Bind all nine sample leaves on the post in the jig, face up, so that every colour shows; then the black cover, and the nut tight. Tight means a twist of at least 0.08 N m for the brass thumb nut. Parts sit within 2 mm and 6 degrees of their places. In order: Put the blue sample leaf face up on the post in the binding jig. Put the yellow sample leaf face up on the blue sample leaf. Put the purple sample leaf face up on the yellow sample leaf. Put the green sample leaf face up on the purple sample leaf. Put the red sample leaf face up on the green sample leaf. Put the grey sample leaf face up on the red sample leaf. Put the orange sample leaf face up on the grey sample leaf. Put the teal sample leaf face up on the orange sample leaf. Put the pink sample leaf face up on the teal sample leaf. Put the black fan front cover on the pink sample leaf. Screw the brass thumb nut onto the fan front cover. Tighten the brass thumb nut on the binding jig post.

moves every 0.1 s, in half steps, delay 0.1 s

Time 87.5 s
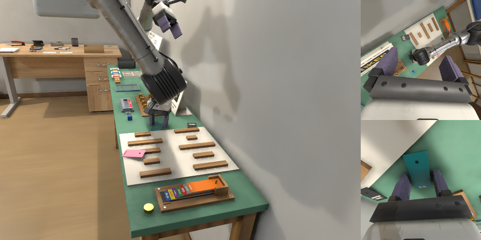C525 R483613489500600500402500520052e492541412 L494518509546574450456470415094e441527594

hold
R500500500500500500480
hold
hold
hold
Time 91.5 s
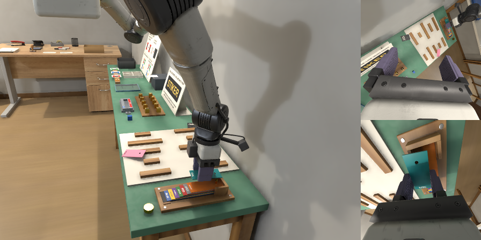C525 R523600386498600500525500403039e493487351 L494519509546574450456470415094e441527594

R504500491500494500500
hold
hold
R498504501
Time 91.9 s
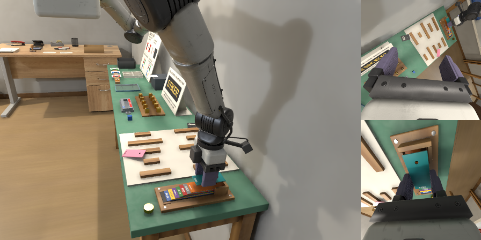C525 R524600384498600500530500405039e492487351 L494518509546574450456470415094e441527594

R497508502501502502500
R497510502
R498510501
R501508497
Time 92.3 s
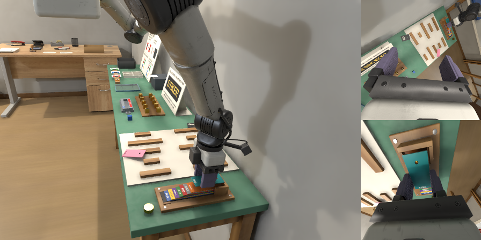C525 R523603384497600500529501404039e493488352 L494518509546574450456470415094e441527594

R500506496
R497504499
R496504505
R501504502
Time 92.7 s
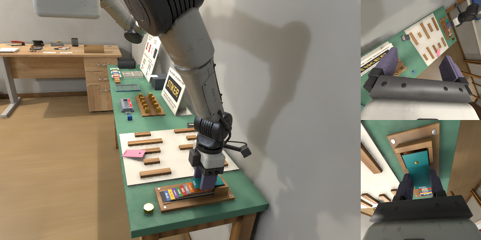C525 R523603384497600500529501404039e493488352 L494518509546574450456470415094e441527594

R506502499
R502502499
R496502500
R497502502
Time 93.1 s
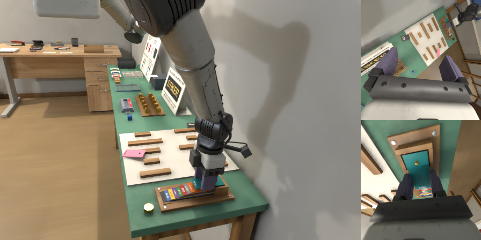C525 R523604384497600500529501404039e493489352 L494518509546574450456470415094e441527594

R501502502
R503504501499500505500
R500506500497500511514
R500506500498500508513
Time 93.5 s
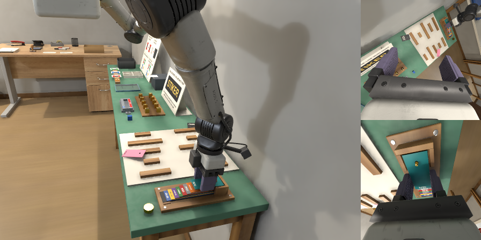C525 R523605384493600499529501404039e495490353 L494519509546574450456470415094e441527594

hold
hold
hold
hold
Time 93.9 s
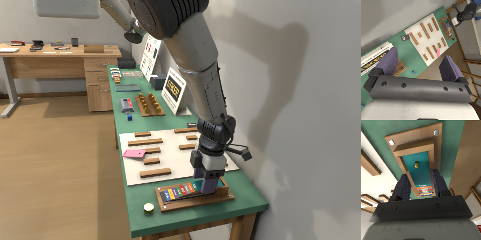C525 R523605384492600499529501404052e495490354 L494519509546574450456470415094e441527594

hold
hold
R493482504500502496500
R482468513499504491500
R460466527497510483500
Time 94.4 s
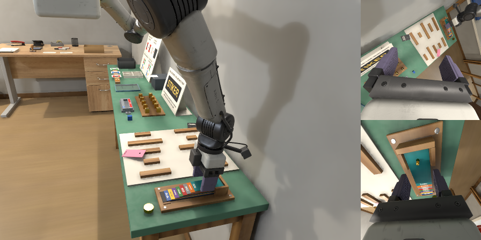C525 R521602385495600499528500404052e493488352 L494518510546574450456470415094e441527594

R443474541497516476500
R432480550499520471500
R431484551499520468500
R432486553501520467500
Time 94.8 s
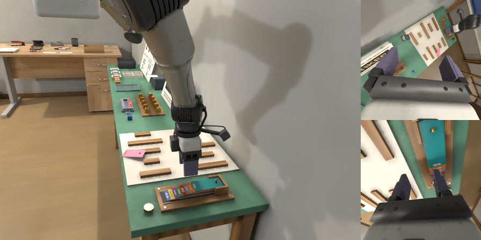C525 R508597394514599496515494401052e486488347 L494519509546574450456470415094e441527594

R433486555503520466500
R433488555504520465500
R432490553504520465500
R432494553505518466500
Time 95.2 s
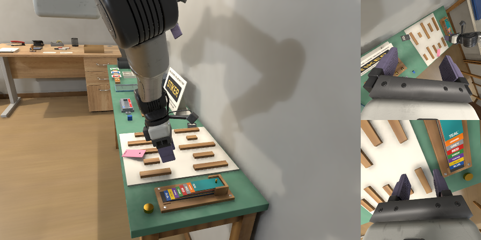C525 R494594405537593494500494400052e484497348 L494519509546574450456470415094e441527594

R430496554507518465500
R430498554508518467500
R429498552508518467500e488590549
R431500551508516467500
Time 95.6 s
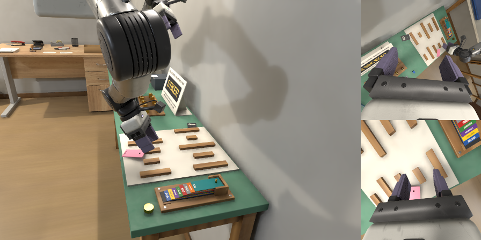C525 R478593417560580493485502401052e481513355 L494518509546574450456470415094e441527594

R436502548509514469500
R446502538506510475500
R463500524504508484500
R484500512502504492500
